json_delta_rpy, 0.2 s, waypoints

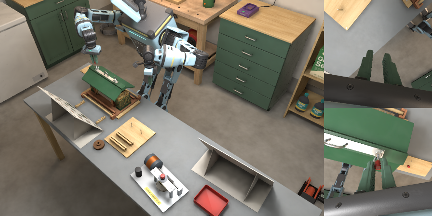R 486 -95 292, 0 0 -100, 51 -86 0, 13. L 402 369 316, 0 0 -100, -84 -54 0, 20. Base. Camera 1304 1346 1440, -50 -49 -72, -68 73 -3

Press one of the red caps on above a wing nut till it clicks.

{"right": {"position": {"x": -0.1, "y": -1.4, "z": -12.0}, "rotation": {"roll": 0.0, "pitch": 0.0, "yaw": -0.1}, "grip": 0.06}, "left": {"position": {"x": 0.1, "y": -0.1, "z": -0.1}}, "base": {"forward": 0.1, "left": 0.0, "turn_left": 0.0}}
